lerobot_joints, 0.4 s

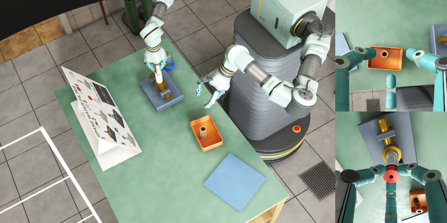R joints 100 18 -99 64 -113 107 59, 615 -120 184, 1 0 -100, -68 73 -1, 21, tips 0 -18 146, 17 10 146, -16 9 146. L joints 98 44 -83 120 -143 106 -22, 541 174 252, 54 -5 -84, 35 -90 28, 55, tips 0 36 146, 31 -18 147, -31 -18 146. Torso joints 339. Camera 1020 938 1603, -20 -50 -84, -87 49 -9
{"right_j1.pos": 100.3, "right_j2.pos": 17.7, "right_j3.pos": -99.0, "right_j4.pos": 64.4, "right_j5.pos": -113.5, "right_j6.pos": 107.5, "right_j7.pos": 58.6, "right_grip.pos": 15, "right_thumb_x.pos": 0.0, "right_thumb_y.pos": -17.9, "right_thumb_z.pos": 146.2, "right_index_x.pos": 16.6, "right_index_y.pos": 10.1, "right_index_z.pos": 145.8, "right_middle_x.pos": -16.1, "right_middle_y.pos": 9.2, "right_middle_z.pos": 146.3, "left_j1.pos": 98.3, "left_j2.pos": 43.5, "left_j3.pos": -82.9, "left_j4.pos": 120.4, "left_j5.pos": -143.4, "left_j6.pos": 106.1, "left_j7.pos": -21.7, "left_grip.pos": 39, "left_thumb_x.pos": 0.0, "left_thumb_y.pos": 35.9, "left_thumb_z.pos": 146.4, "left_index_x.pos": 31.1, "left_index_y.pos": -17.6, "left_index_z.pos": 146.6, "left_middle_x.pos": -30.9, "left_middle_y.pos": -17.6, "left_middle_z.pos": 146.5, "t1.pos": 339.0}

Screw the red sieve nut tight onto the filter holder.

{"right_j1.pos": 98.4, "right_j2.pos": 17.6, "right_j3.pos": -95.1, "right_j4.pos": 63.8, "right_j5.pos": -118.1, "right_j6.pos": 111.0, "right_j7.pos": 104.7, "right_grip.pos": 5, "right_thumb_x.pos": 1.0, "right_thumb_y.pos": -5.0, "right_thumb_z.pos": 140.6, "right_index_x.pos": 2.4, "right_index_y.pos": 0.0, "right_index_z.pos": 137.8, "right_middle_x.pos": -2.5, "right_middle_y.pos": -0.6, "right_middle_z.pos": 138.9, "left_j1.pos": 98.3, "left_j2.pos": 43.5, "left_j3.pos": -82.9, "left_j4.pos": 120.4, "left_j5.pos": -143.4, "left_j6.pos": 106.1, "left_j7.pos": -21.7, "left_grip.pos": 39, "left_thumb_x.pos": 0.0, "left_thumb_y.pos": 36.0, "left_thumb_z.pos": 146.4, "left_index_x.pos": 31.7, "left_index_y.pos": -17.4, "left_index_z.pos": 146.4, "left_middle_x.pos": -31.2, "left_middle_y.pos": -17.9, "left_middle_z.pos": 146.5, "t1.pos": 339.0}
